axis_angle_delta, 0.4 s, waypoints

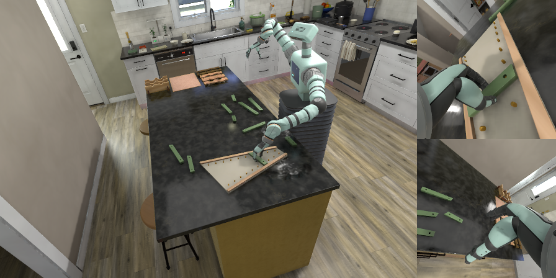R 376 -160 342, 0 1 -100, 98 -20 0, 81, tips 13 -10 103, 18 89 104, 3 90 105. L 485 660 24, 3 -2 -100, -83 -56 -1, 19, tips 11 -25 104, 13 -56 104, 3 -57 104. Base. Camera 673 1664 976, 7 -79 -61, -99 1 -12

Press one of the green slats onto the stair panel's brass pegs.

right position: 0.3 0.4 0.0; rotation: -0.89 0.45 0.00 0.2
left position: 0.0 0.2 0.1; rotation: -0.54 0.80 0.26 0.9; gripper: 0.4; thumb: 0.7 -3.5 -1.8; index: 0.5 2.4 -0.9; middle: 0.1 1.2 -0.4
base: 0.0 0.0 0.0
